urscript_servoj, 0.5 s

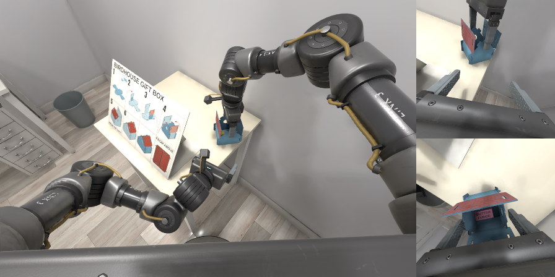R joints 92 2 -128 66 -56 16 62, 602 -104 88, 0 0 -100, 99 11 0, 97. L joints 43 12 -112 112 67 -65 -158, 436 -55 90, 73 -44 -53, -51 -86 0, 110. Torso joints 808. Base. Camera 122 -3 692, 56 -2 -83, -4 -100 0
servoj([1.6067, 0.0373, -2.2255, 1.1551, -0.9737, 0.2807, 1.0789]) # right
rq_move(30) # right
servoj([0.7549, 0.2008, -1.9628, 1.9570, 1.1630, -1.1407, -2.7542]) # left
rq_move(1) # left
set_torso([0.808])
set_base([0.000, 0.000, 0.0000])

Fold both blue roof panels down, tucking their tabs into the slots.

servoj([1.7248, 0.0519, -2.2226, 1.2359, -1.0015, 0.3533, 0.8967]) # right
rq_move(0) # right
servoj([0.7555, 0.2020, -1.9619, 1.9567, 1.1581, -1.1407, -2.7496]) # left
set_base([0.000, 0.000, -0.0001])
